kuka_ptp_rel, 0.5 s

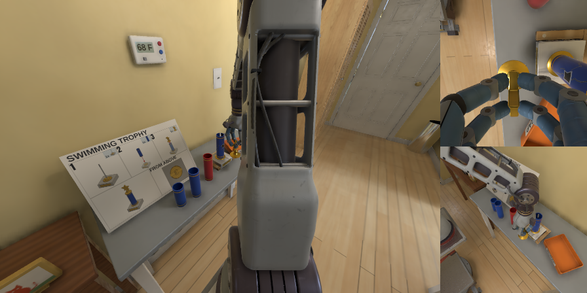R joints 48 21 107 0 53 -47, 645 -374 167, 0 1 -100, 100 -1 0, 7, tips 18 -11 146, 18 12 145, -18 11 146, -18 -11 146. Torso joints 352. Camera 292 125 544, 57 -62 -55, -74 -68 0

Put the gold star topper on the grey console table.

PTP_REL {A1 0.02, A2 6.28, A3 3.96, A4 0.06, A5 -10.26, A6 -0.11}
GRIP(0.0)
